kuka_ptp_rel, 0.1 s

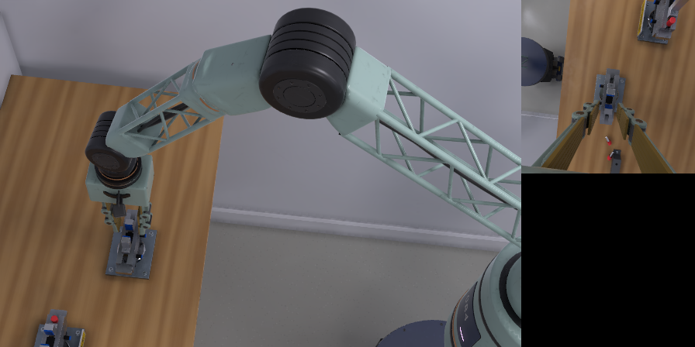R joints 9 54 89 0 37 -99, 892 -132 118, 0 0 -100, 100 0 0, 44. Torso joints 273. Base. Camera 635 586 1645, -1 -50 -87, -99 -9 6

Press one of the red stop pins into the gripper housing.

PTP_REL {A1 0.01, A2 -0.31, A3 -0.03, A4 0.00, A5 0.35, A6 -0.01}
